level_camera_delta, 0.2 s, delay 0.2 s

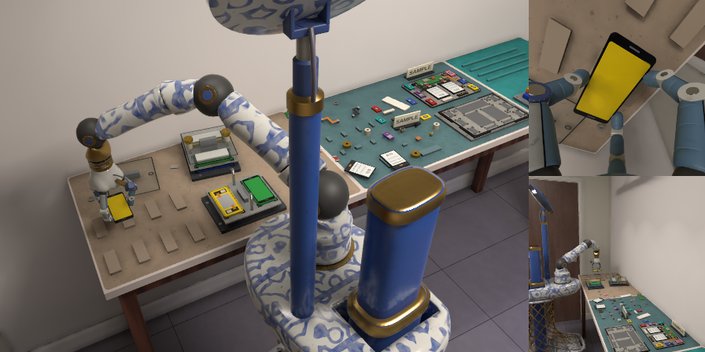R -453 970 1040, -1 100 0, -89 -1 -46, 69, tips 0 -44 147, 36 21 146, -36 21 147. Base. Camera 1046, -2 64 77, 100 4 0

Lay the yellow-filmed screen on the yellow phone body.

R610483517500500499485t500508499i495495499m505496499 B500500500
